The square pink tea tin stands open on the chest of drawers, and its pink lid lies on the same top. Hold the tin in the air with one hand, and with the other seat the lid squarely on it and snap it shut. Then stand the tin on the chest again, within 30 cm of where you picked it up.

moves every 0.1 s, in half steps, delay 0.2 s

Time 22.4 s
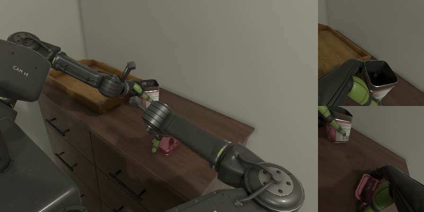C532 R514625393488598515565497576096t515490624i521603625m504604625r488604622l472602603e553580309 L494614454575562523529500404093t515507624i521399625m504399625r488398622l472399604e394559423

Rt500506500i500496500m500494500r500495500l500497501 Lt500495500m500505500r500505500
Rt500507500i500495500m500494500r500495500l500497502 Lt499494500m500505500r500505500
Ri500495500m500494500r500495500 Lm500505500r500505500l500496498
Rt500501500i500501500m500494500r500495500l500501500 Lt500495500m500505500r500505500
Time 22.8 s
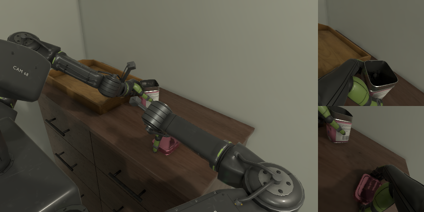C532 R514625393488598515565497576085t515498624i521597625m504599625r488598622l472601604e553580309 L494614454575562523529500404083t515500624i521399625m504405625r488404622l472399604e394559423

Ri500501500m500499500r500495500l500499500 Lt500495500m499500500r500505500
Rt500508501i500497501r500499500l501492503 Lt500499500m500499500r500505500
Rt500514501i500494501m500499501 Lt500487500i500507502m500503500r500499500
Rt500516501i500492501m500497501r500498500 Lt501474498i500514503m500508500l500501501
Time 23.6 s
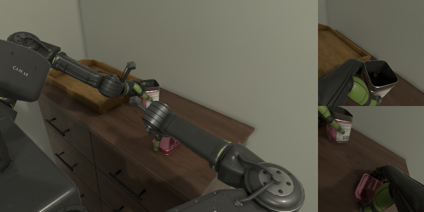C532 R514624393488598515565497576077t516502625i521594626m504595625r487593621l473588610e553580309 L494614454575562523529500404069t515492625i521406627m504409625r488409621l472397603e394559423

R500500498 Lm501513499
hold
Lt500466493r501506500
Lt500470495i501508501m500510500r501503500
L500498498t499479497i501503500m500508499
L500500498t498485499i501500500m500506500r500502500
L501502496t498489499i500498500m500505500l500499500
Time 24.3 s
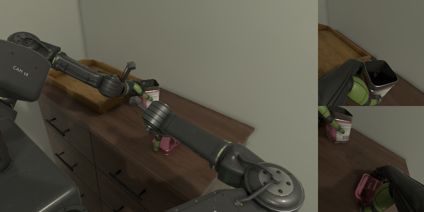C532 R514625393488598515565497576077t516502624i521594626m504595625r487593621l473588610e553580309 L494614454575562523529500404068t516491625i521407627m504408625r488410621l472397603e395559423

L501506496t497492500i500497500r500502500
Rt498513500r501497500 L501510496t497495500m500504500
L501512498t497496500l500501501
Lt497496500r500503500
Lt498497500i500499500
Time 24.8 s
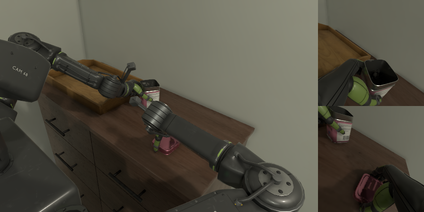C532 R514625393488598515565497576077t516502624i521594626m504595625r487593621l473588610e553580309 L494615454576561523529500404072t516492625i521403626m504408625r488410621l472398603e395560423

Lm500503500l500499499
Li500499499r500501500
Lt498494500i500502500m500503500l500498499
Lt499483499i500508501m500506500
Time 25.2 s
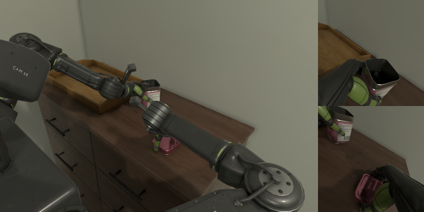C532 R514625393488598515565497576077t516502624i521594626m504595625r488593621l473588609e553580309 L495616454576561523529500404073t515494625i521402626m504408625r488411621l472398604e395560424

Lt500471496i499514502m500510499r500503501
Lt501465494i499516502m500512499r500504501l500501501
Lm500513499r500506500
Li500514501m500514499
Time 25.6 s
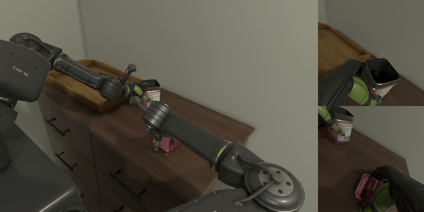C532 R514625393488598515565497576077t516502624i521594626m504595625r488593621l473588609e553580309 L495616454575562523529500404069t515492625i521407627m504408625r488410621l472396602e396560424

Lr500506500
R500498498 L498498499t500466493
R500484500500498500500 L499488496
R500466502500494500500 L500472492500502500500
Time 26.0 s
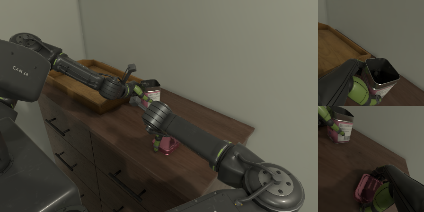C532 R514625393488598515565497576077t516502624i521594626m504595625r488593621l473588609e553580309 L495616454575562523529500404068t515492625i521408627m504409625r487411622l472397603e396560424

R500442502500490500500 L503448485500506500500
R500424500500488500500 L503434479500508500500
R500406502500486500500t500513500r500496501 L505430462502512500500
R501400504500484500500 L510438446502518500500
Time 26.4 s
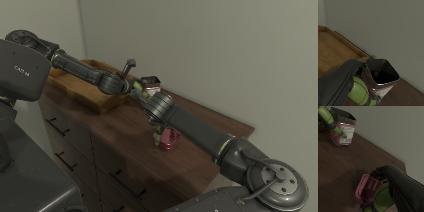C532 R514616394487598514561497579077t515502624i521594626m504595625r488593621l473588609e553577308 L495610452576562521527500404068t514492625i521408627m504409625r487411622l472397603e394557422

R501398506500482500500 L513460433500526498500
R501398506500482500500t501513500r500498500 L515482425500530498500
R501396506500482500500 L516494420500530500500
R502400508500482500500 L518496418500530500500
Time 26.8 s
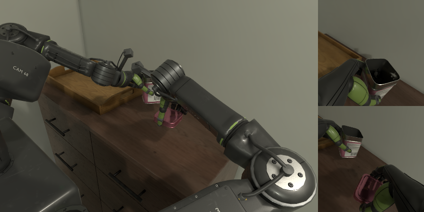C532 R514595395485598512551497586077t515502624i521594626m504595625r487593622l473588609e552569307 L497600440578562509511500401068t514492625i521408627m504409625r487411622l472397603e390552419

R505416521500476500500 L518496418500530500500
R508436535500470500500 L516496420502528500500
R512468542500472500500 L515496431502526500500
R512494540500476500500 L511496444500522500500
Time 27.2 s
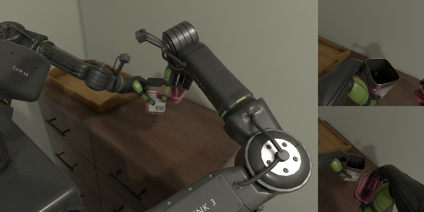C532 R515575398484598509536497593077t516502624i521594626m504595625r487593622l473589609e548562309 L501599422578562492490500401068t514492625i521408627m504409625r487411622l472397603e390551419

R509504531500482500500 L509498459500516500500
R507502521500488500500 L505498470500510500500
R502500510 L502496483
R498500500502498500500 L500496492500502498500
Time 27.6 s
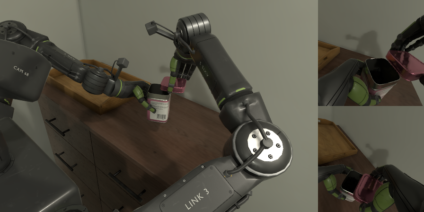C532 R518574406482598506520497598077t516502624i521594626m504595625r487593622l473589609e545562316 L504600411576562481476500403068t514492625i521408627m504409625r487411622l472397603e391550418

L500496498t502465494i500512501m501513499
R500498498
hold
hold
